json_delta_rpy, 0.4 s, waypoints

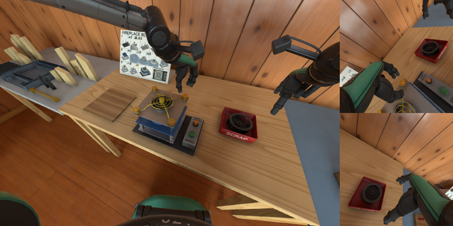R 438 -322 228, 0 0 -100, 82 -57 0, 96, tips 15 -12 123, 23 106 124, 6 106 126, -10 40 66, -22 39 60. L 504 -24 225, 0 -1 -100, -75 66 -1, 40, tips 15 -19 125, 24 -75 126, 6 -74 125, -10 -41 66, -22 -39 60. Base. Head 4 41. Camera 142 6 482, 66 5 -75, 7 -100 -1

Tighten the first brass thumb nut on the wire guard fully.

{"right": {"position": {"x": 0.1, "y": -0.4, "z": 0.2}, "thumb": {"thumb_x": 0.0, "thumb_y": -0.1, "thumb_z": 0.2}, "index": {"index_x": -0.1, "index_y": 0.0, "index_z": 0.0}, "middle": {"middle_x": -0.1, "middle_y": 0.5, "middle_z": 0.0}, "ring": {"ring_x": 0.0, "ring_y": -0.1, "ring_z": 0.0}, "little": {"little_x": 0.2, "little_y": 0.0, "little_z": 0.0}}, "left": {"position": {"x": 19.8, "y": -7.1, "z": -23.6}, "rotation": {"roll": 0.2, "pitch": -0.7, "yaw": 28.4}, "thumb": {"thumb_x": -0.1, "thumb_y": 0.8, "thumb_z": 0.0}, "index": {"index_x": -0.1, "index_y": -0.3, "index_z": -0.2}, "ring": {"ring_x": 0.0, "ring_y": -0.1, "ring_z": 0.1}, "little": {"little_x": 0.2, "little_y": 0.0, "little_z": 0.0}}, "base": {"forward": -0.1, "left": 0.0, "turn_left": 0.0}}
